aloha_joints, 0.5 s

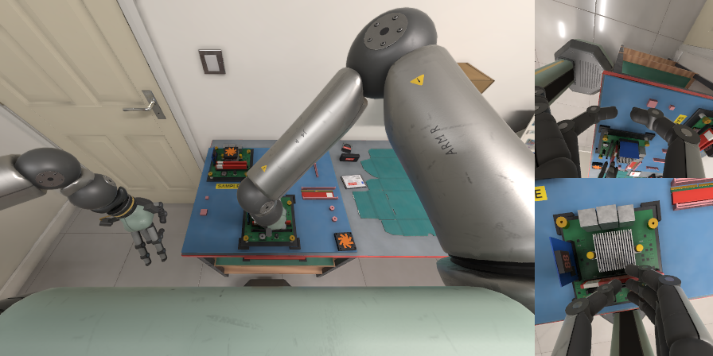R joints 110 -8 -126 124 -61 -13 -50, 372 -15 99, 28 -9 -96, -7 -99 7, 5, tips 0 -12 144, 23 11 146, 0 10 146, -23 11 147. L joints 110 86 -122 136 -72 -3 -31, 334 333 136, 3 -17 -98, 99 17 0, 16, tips 0 18 129, 23 -103 129, 0 -16 131, -23 -101 130. Torso joints 775. Base. Head 0 54. Camera 126 3 692, 58 0 -81, 0 -100 0
[1.919, 1.498, -2.123, 2.379, -1.258, -0.045, -0.548, 0.12, 0.000, 0.018, 0.129, 0.023, -0.103, 0.129, 0.000, -0.016, 0.131, -0.023, -0.101, 0.130, 1.927, -0.143, -2.197, 2.169, -1.057, -0.229, -0.867, 0.04, 0.000, -0.012, 0.144, 0.023, 0.011, 0.146, 0.000, 0.010, 0.146, -0.023, 0.011, 0.147, 0.775, 0.000, 0.000, 0.000, -0.001, 0.944]

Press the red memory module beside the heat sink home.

[1.918, 1.494, -2.124, 2.375, -1.256, -0.044, -0.548, 0.13, 0.000, 0.018, 0.129, 0.023, -0.103, 0.129, 0.000, -0.016, 0.131, -0.023, -0.103, 0.129, 1.865, -0.129, -2.223, 2.151, -1.055, -0.312, -0.958, 0.04, 0.000, -0.013, 0.145, 0.023, 0.011, 0.146, 0.000, 0.011, 0.146, -0.023, 0.011, 0.146, 0.775, 0.000, 0.000, 0.000, -0.001, 0.944]
